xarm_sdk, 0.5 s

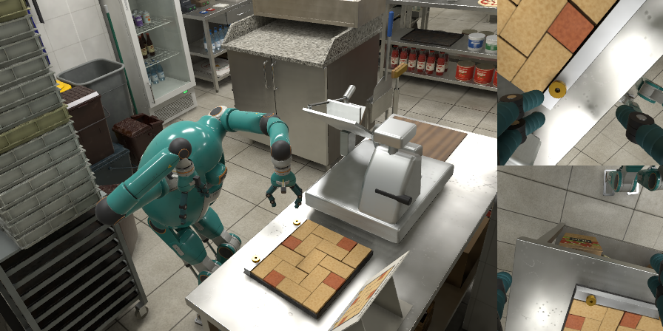R 271 -359 262, 0 0 -100, 0 100 0, 126, tips 0 -75 146, 12 74 147, -12 74 147. L 518 -137 153, 0 0 -100, -95 -31 0, 68, tips 0 43 145, 12 -42 147, -12 -42 147. Base. Camera 1007 -1303 1190, -39 73 -56, 91 40 -12
right.set_servo_cartesian([270.9, -358.7, 261.5, 179.9, 0.0, 179.9])
right.set_gripper_position(850)
right.move_thumb(0.0, -74.9, 145.6)
right.move_index(11.5, 73.7, 146.7)
right.move_middle(-11.5, 73.7, 146.7)
left.set_servo_cartesian([517.6, -137.3, 152.9, 179.8, -0.2, -71.9])
left.set_gripper_position(455)
left.move_thumb(0.0, 42.8, 145.3)
left.move_index(11.5, -42.0, 146.9)
left.move_middle(-11.5, -41.5, 146.9)
base.move(0.0, 0.0, 0.0)

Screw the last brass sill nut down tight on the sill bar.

right.set_servo_cartesian([271.0, -358.7, 261.6, 179.9, 0.0, 179.9])
right.move_index(11.5, 73.6, 146.8)
left.set_servo_cartesian([506.1, -148.7, 183.4, 179.8, -0.2, -57.3])
left.set_gripper_position(472)
left.move_thumb(0.0, 43.7, 145.3)
left.move_index(11.5, -43.0, 146.8)
left.move_middle(-11.5, -42.7, 146.8)
base.move(0.0, -0.1, 0.0)
